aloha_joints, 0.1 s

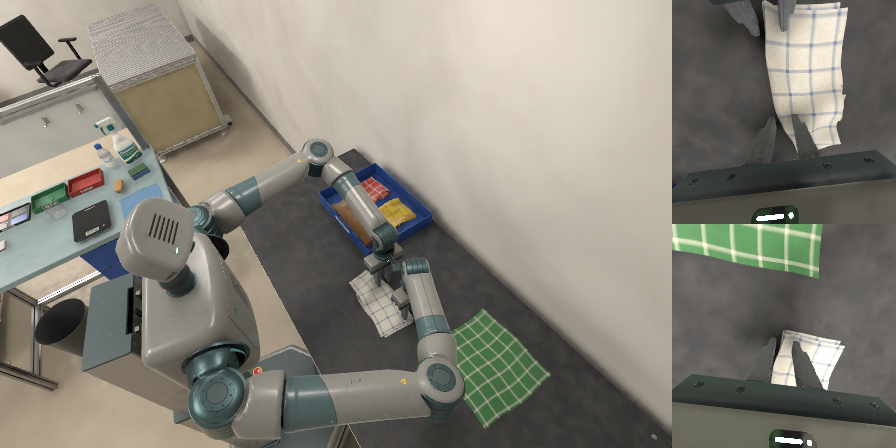R joints 78 20 -98 91 81 -80 -27, 590 -51 23, -6 -1 -100, -98 -18 6, 30. L joints 89 25 -114 100 88 -66 -4, 563 100 23, -6 -1 -100, -98 -18 6, 30. Torso joints 751. Base. Camera 320 -497 1150, 12 63 -77, 93 -35 -13
[1.550, 0.435, -1.992, 1.748, 1.527, -1.153, -0.077, 0.24, 1.366, 0.346, -1.709, 1.591, 1.418, -1.394, -0.479, 0.24, 0.751, 0.000, 0.000, 0.000]

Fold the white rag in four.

[1.536, 0.432, -1.996, 1.740, 1.514, -1.144, -0.075, 0.24, 1.357, 0.344, -1.716, 1.583, 1.409, -1.382, -0.482, 0.24, 0.751, 0.000, 0.000, 0.000]
